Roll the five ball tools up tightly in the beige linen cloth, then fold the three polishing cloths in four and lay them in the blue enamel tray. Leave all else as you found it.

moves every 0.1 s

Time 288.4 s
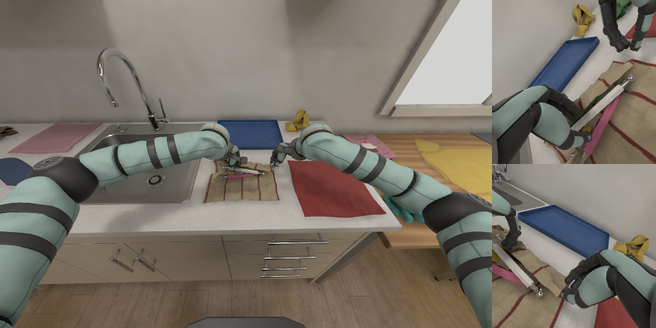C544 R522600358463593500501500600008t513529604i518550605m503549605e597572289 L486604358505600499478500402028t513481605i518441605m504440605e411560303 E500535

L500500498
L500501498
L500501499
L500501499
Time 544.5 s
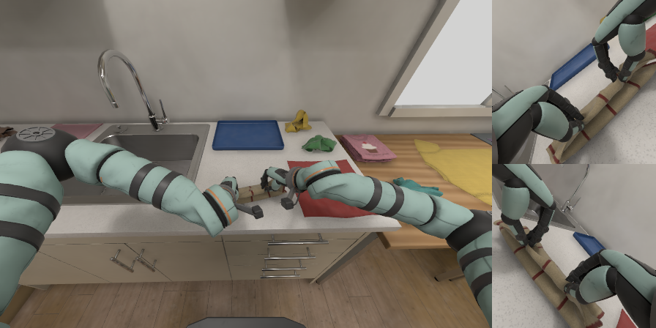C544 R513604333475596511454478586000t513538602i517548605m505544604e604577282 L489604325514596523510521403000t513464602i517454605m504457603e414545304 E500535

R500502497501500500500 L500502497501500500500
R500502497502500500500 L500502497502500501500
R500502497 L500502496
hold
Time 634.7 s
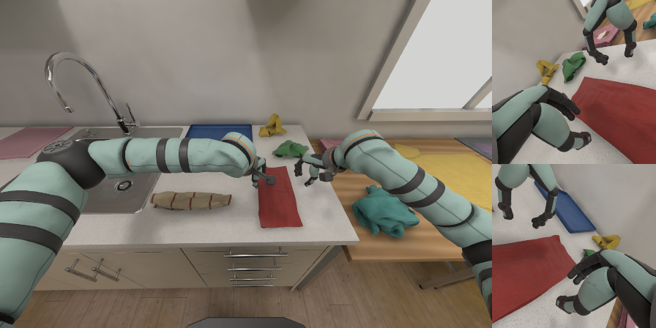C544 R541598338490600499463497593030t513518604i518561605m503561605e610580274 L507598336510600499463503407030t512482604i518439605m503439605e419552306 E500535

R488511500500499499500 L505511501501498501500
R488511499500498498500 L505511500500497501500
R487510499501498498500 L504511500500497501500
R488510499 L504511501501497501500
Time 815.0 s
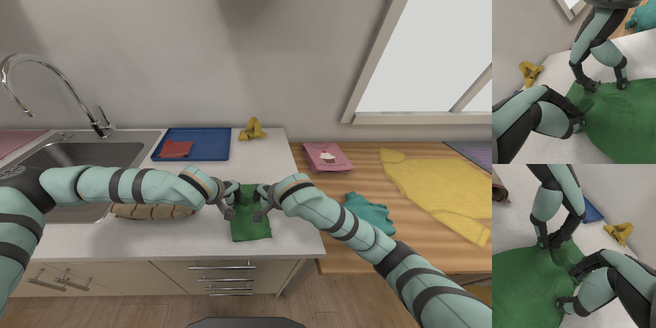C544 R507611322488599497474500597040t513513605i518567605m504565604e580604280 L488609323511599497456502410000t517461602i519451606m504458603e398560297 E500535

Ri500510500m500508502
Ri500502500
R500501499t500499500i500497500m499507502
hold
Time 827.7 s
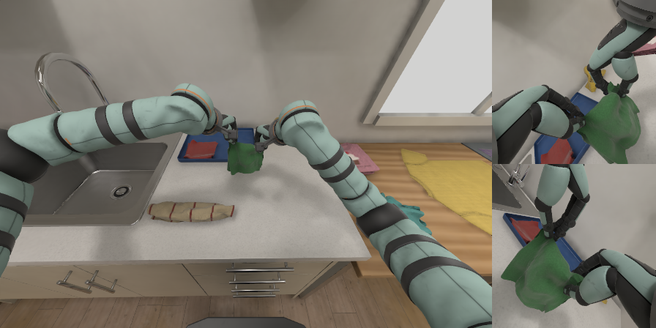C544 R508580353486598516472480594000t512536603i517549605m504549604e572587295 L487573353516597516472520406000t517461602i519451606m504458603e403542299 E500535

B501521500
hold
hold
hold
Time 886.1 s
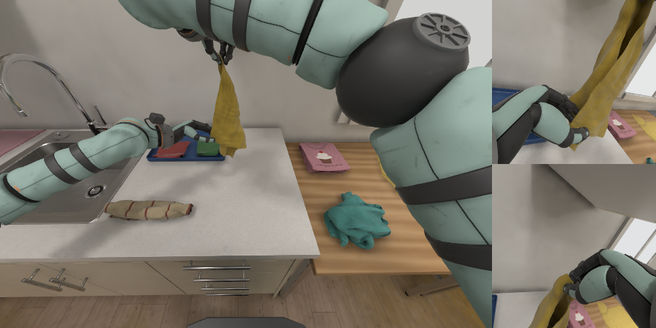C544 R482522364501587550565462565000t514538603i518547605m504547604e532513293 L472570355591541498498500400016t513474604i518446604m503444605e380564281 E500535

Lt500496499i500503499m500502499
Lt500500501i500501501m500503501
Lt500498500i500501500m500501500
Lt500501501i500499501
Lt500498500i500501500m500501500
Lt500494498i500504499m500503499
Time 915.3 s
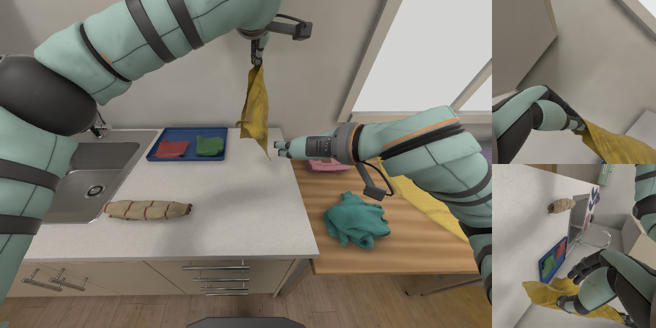C544 R523559325501557582400500502030t512518605i518561605m503561605e607569282 L504522364500588547490547412000t514465606i514456606m503463604e434521302 E500535

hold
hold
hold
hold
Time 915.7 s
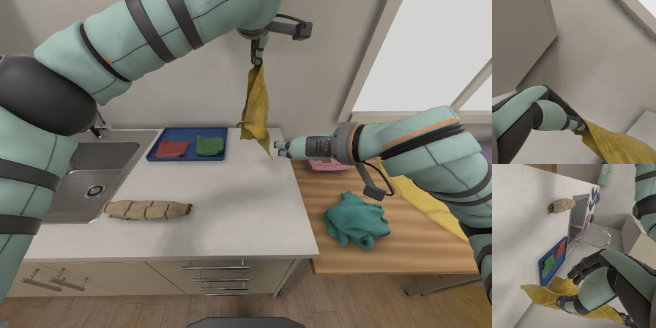C544 R523559325501557582400500502030t512518605i518561605m503561605e607569282 L504522364500588547490547412000t514465606i514456606m503463604e434521302 E500535

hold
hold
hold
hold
L499499498498494497500
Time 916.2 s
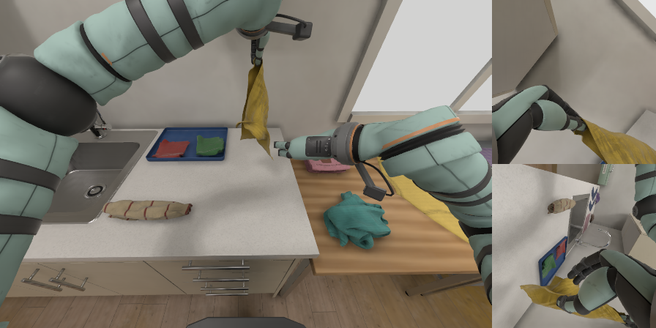C544 R523559325501557582400500502030t512518605i518561605m503561605e607569282 L504522364500588547490547412000t514465606i514456606m503463604e434521302 E500535

L500500497496488495500
L501501497496487495500
L500501497496487495500
L500501497496486495500
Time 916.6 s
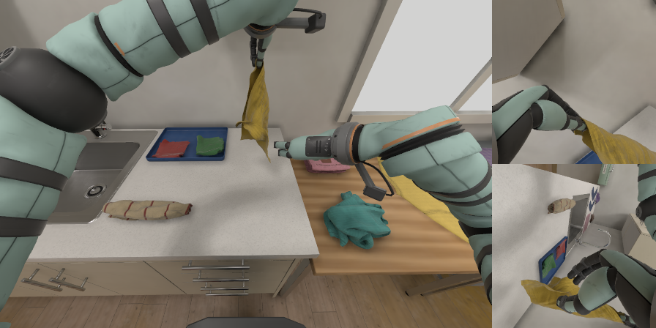C544 R523559325501557582400500502030t512518605i518561605m503561605e607569282 L504523364499591541510541409000t514465606i514455606m503463604e440519301 E500535

L499501497496486496500
L499500497496486495500
L500500497496487495500
L500500497496487495500
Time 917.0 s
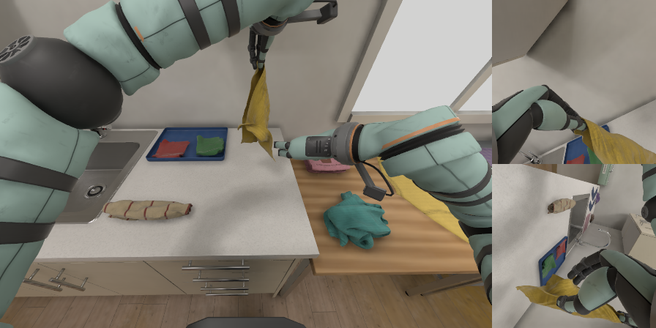C544 R523559325501557582400500502030t512518605i518561605m503561605e607569282 L505524363498594535532534411000t515465606i514455606m503464604e448517299 E500535

L499501497496486495500
L499501497496487496500
L499501497496487495500
L499501497496486495500
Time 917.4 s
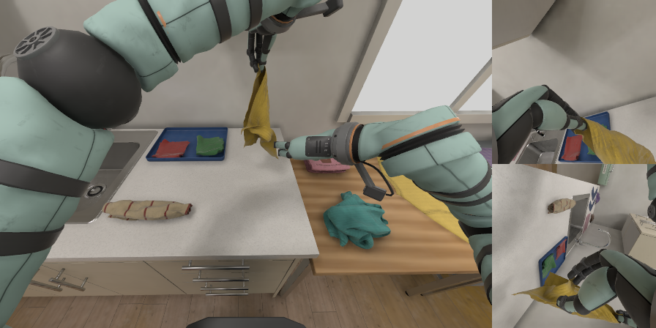C544 R523559325501557582400500502030t512518605i518561605m503561605e606569282 L505525362498596528552525418000t515465606i514455606m503464604e456515297 E500535

L499501497496486495500
L499500497496487495500
L499501497496488496500
L499500497498492498500
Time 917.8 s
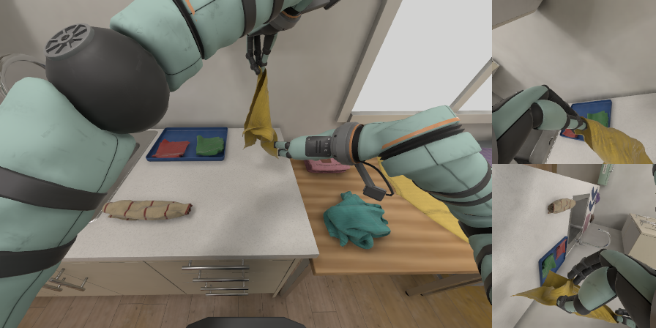C544 R523559325501557582400500502030t512518605i518561605m503561605e606569282 L505526362500598521569515429000t515464606i514455606m503464604e466515293 E500535

hold
hold
hold
hold
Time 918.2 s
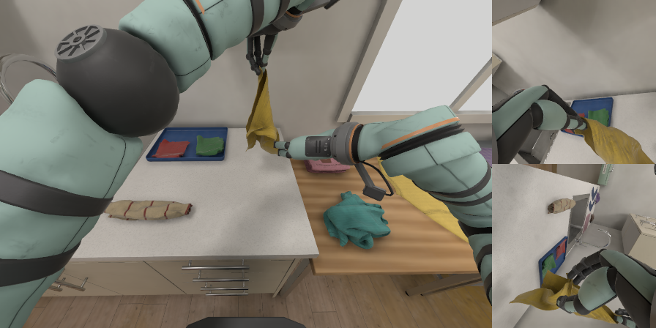C544 R523559325501557582400500502030t512518605i518561605m503561605e606569282 L505526362500598521571515431000t515464606i514455606m503464604e467515292 E500535

hold
hold
hold
hold
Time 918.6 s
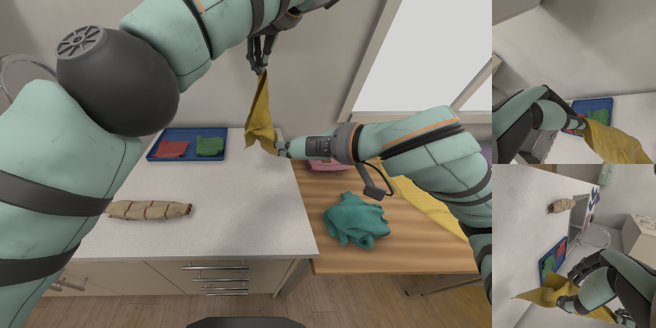C544 R523559325501557582400500502030t512518605i518561605m503561605e606569282 L505526362500598521571515431000t515464606i514455606m503464604e467515292 E500535

L497499498500500499500
hold
hold
L499499497
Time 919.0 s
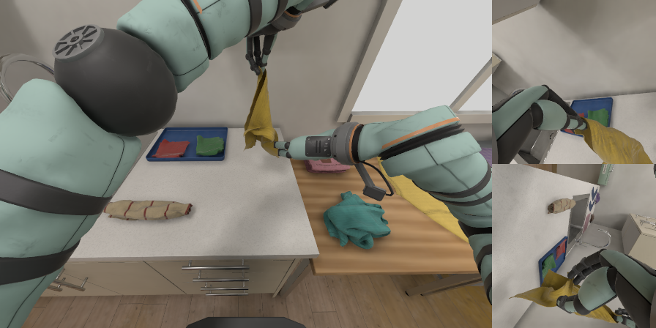C544 R523559325501557582400500502030t512518605i518561605m503561605e606569282 L505526362500598521571514431000t515464606i514455606m503464604e467515292 E500535

hold
hold
hold
hold
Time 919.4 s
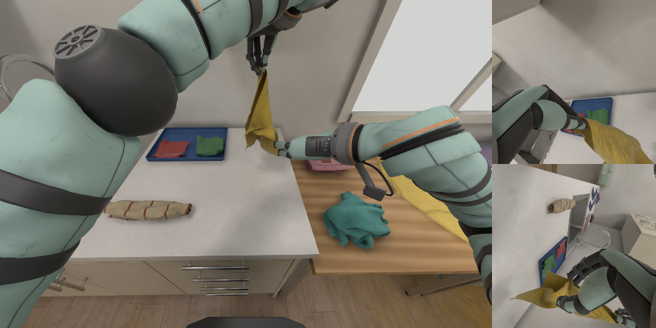C544 R523559325501557582400500502030t512518605i518561605m503561605e606569282 L505527362500598521571514431000t515464606i514455606m503464604e467515292 E500535

hold
hold
L497499497
hold
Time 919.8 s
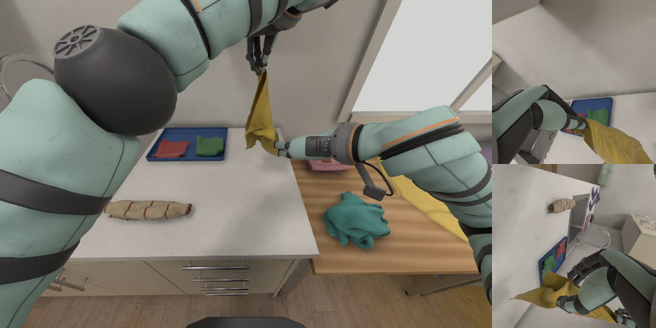C544 R523559325501557582400500502030t512518605i518561605m503561605e606569282 L505527361500598521571514431000t515464606i514455606m503464604e466515293 E500535

hold
hold
hold
hold
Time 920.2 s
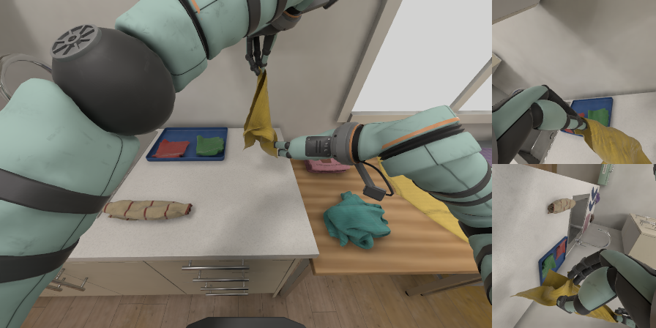C544 R523559325501557582400500502030t512518605i518561605m503561605e606569282 L505527361500598521571514431000t515464606i514455606m503464604e466515293 E500535

hold
hold
hold
hold
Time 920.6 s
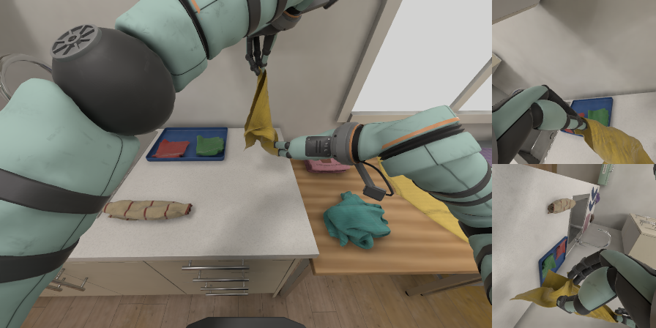C544 R523559325501557582400500502030t512518605i518561605m503561605e606569282 L505527361500598521571514431000t515464606i514455606m503464604e466515293 E500535

hold
hold
hold
hold
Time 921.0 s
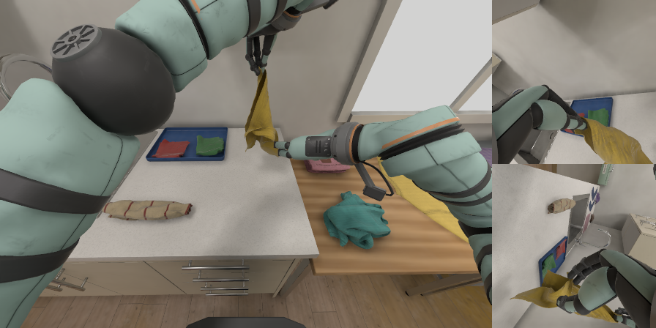C544 R523559325501557582400500502030t512518605i518561605m503561605e606569282 L505527361500598521571514431000t515464606i514455606m503464604e466515293 E500535

hold
hold
hold
hold
hold
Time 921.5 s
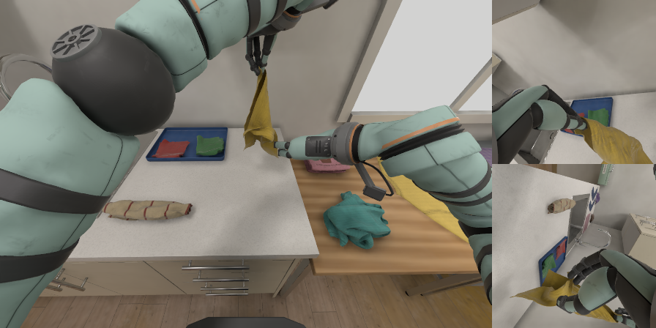C544 R523559325501557582400500502030t512518605i518561605m503561605e606569282 L505527361500598521571514431000t515464606i514455606m503464604e466515293 E500535

R494494507500505500500
R490490516499511500500
R488489519498512500500
R488489518498512500500
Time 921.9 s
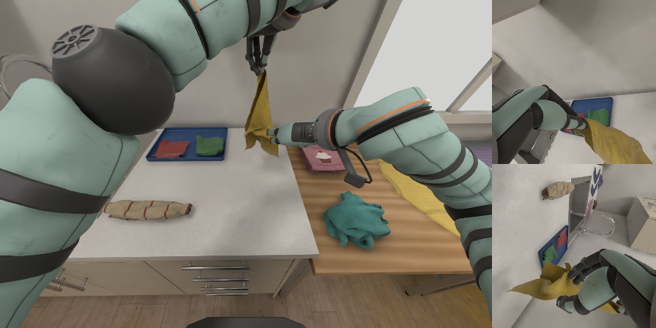C544 R520555332513559579401500517030t512518605i518561605m503561605e601564288 L505527361500598521571514431000t515464606i514455606m503464604e466515293 E500535

R489489518499513500500e477488518
R489488518499512501500
R489489517499512501500
R489490517499511500500
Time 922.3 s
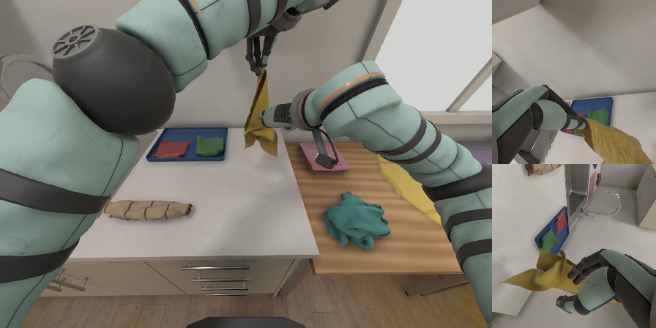C544 R517552340526561575406500533030t512518605i518561605m503561605e591557296 L505527361500598521571514431000t515464606i514455606m503464604e466515293 E500535

R492494516499507500500
R494500514
R495503513
R496503513
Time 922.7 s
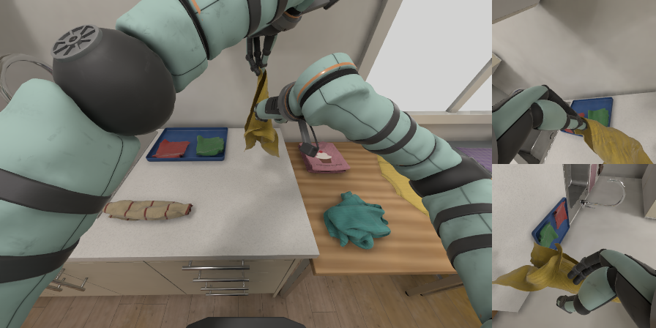C544 R515552347531562572408500539030t512518605i518561605m503561605e586556299 L505527361500598521571514431000t515464606i514455606m503464604e466515292 E500535

R496503513
R496504512
R497509507
R498514500
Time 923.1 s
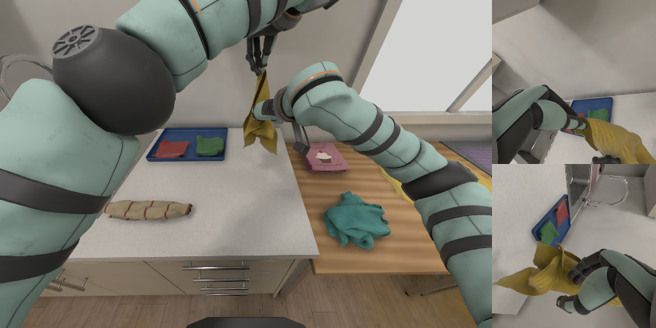C544 R513555353531562572408500539030t512518605i518561605m503561605e584559299 L505527361500598521571514431000t515464606i514455606m503464604e466515292 E500535

R498515497
R499516498
R499516498
R499517497
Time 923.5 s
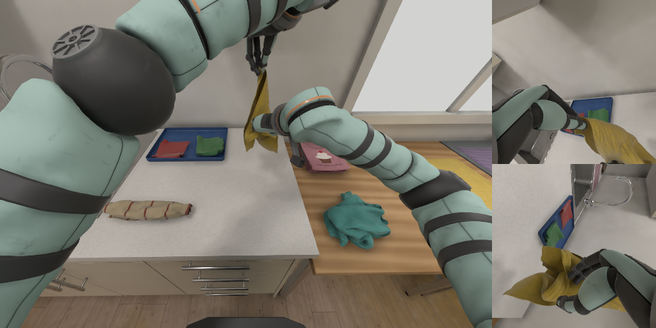C544 R513563352531562572408500539030t512518605i518561605m503561605e585565298 L505527361500598521571514431000t515464606i514455606m503464604e466515293 E500535

R498517495
R498516492
R499517491
R499517492
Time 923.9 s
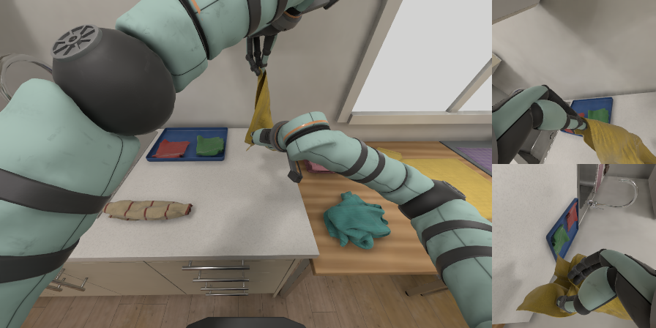C544 R513572349531562572408500539030t512518605i518561605m503561605e587570296 L505527361500598521571514431000t515464606i514455606m503464604e466515292 E500535

R498517492
R498515490
R497508484
R496501478e498507498
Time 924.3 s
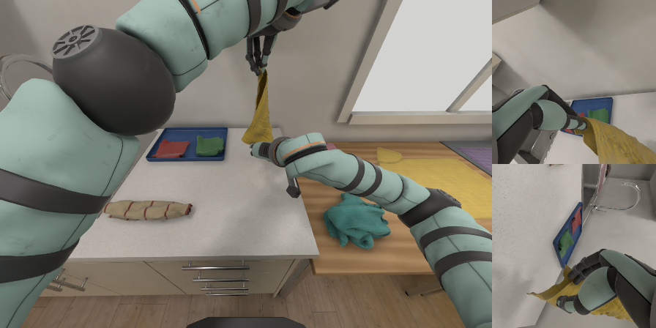C544 R512578344530562572408500539030t512518605i518561605m503561605e587575294 L505527361500598521571514431000t515464606i514455606m503464604e466515292 E500535

R496497476
R496496475
R496497475
R496497478
